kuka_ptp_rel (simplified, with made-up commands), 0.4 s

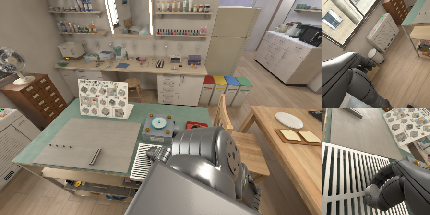R joints -38 13 13 119 5 -48 21, 289 -338 52, 0 0 -100, 94 -35 0, 20, tips 13 20 104, 20 52 105, 6 53 105, -8 34 55, -18 33 49. L joints -57 73 75 129 79 -75 23, 383 416 420, 0 0 -100, -100 0 0, 81, tips 13 10 103, 18 -89 104, 3 -90 105, -11 -90 102, -24 -88 86. Torso joints 880. Base. Head -62 42. Camera 89 -73 757, 34 -66 -67, -89 -46 0

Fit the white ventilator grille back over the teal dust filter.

R: PTP_REL {A1 -0.79, A2 0.77, A3 0.97, A4 3.96, A5 1.05, A6 -3.39, A7 0.20}
R: GRIP(4.4)
R: SET_thumb({thumb_x 1.0, thumb_y 4.8, thumb_z -2.1})
R: SET_index({index_x -1.3, index_y -3.5, index_z -1.7})
R: SET_middle({middle_x -1.0, middle_y -3.5, middle_z -0.9})
R: SET_ring({ring_x 0.0, ring_y 0.0, ring_z -1.3})
R: SET_little({little_x -0.1, little_y 0.1, little_z -1.5})
L: PTP_REL {A1 0.00, A2 -0.07, A3 0.00, A4 -0.01, A5 0.01, A6 0.02, A7 -0.07}
